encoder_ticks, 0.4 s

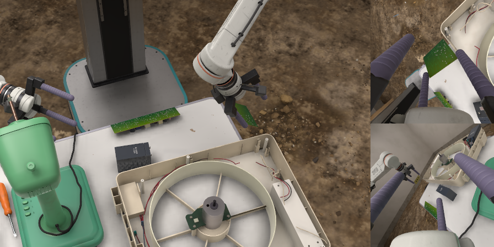R joints 130 89 28 113 36 -30 56, 620 -313 235, 70 71 -7, 72 -70 1, 116. L joints 101 22 70 77 42 122 67, 700 189 171, 4 48 -88, 85 -48 -22, 98. Torso joints 646. Camera 1512 -352 1353, -55 24 -80, 36 93 3
3528,3063,2366,3336,2454,1709,2683,116,3200,2301,2847,2920,2527,3435,2814,98,646

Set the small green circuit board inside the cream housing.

3528,3063,2366,3335,2457,1707,2681,116,3087,2422,3060,2774,2707,3227,2671,90,646
